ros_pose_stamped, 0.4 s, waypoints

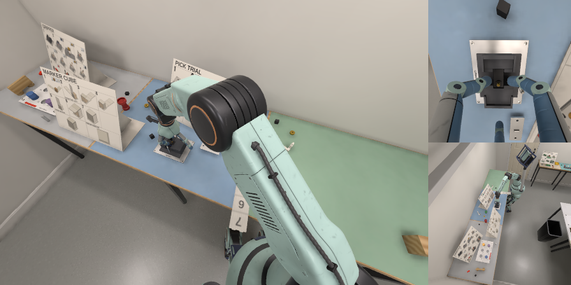R 422 452 61, 1 9 -100, 69 -72 -5, 81, tips 0 -25 147, 21 12 147, -84 48 139. Base. Head 5 59. Camera 40 216 706, 52 5 -86, 10 -100 0
pose: {position: {x: 0.4218, y: 0.4517, z: 0.0614}, orientation: {x: -0.927, y: -0.373, z: -0.023, w: 0.039}}
gripper: {position: 0.0814}
thumb: {thumb_x: 0.0000, thumb_y: -0.0250, thumb_z: 0.1465}
index: {index_x: 0.0212, index_y: 0.0122, index_z: 0.1466}
middle: {middle_x: -0.0838, middle_y: 0.0480, middle_z: 0.1390}
base: {forward: 0.0000, left: 0.0000, turn_left: 0.000}
head: {pan: 0.095, tilt: 1.026}

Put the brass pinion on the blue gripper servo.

pose: {position: {x: 0.4217, y: 0.4515, z: 0.0711}, orientation: {x: -0.927, y: -0.373, z: -0.023, w: 0.039}}
gripper: {position: 0.0836}
thumb: {thumb_x: 0.0000, thumb_y: -0.0290, thumb_z: 0.1480}
index: {index_x: 0.0249, index_y: 0.0142, index_z: 0.1481}
middle: {middle_x: -0.0829, middle_y: 0.0475, middle_z: 0.1394}
base: {forward: -0.0002, left: 0.0003, turn_left: 0.000}
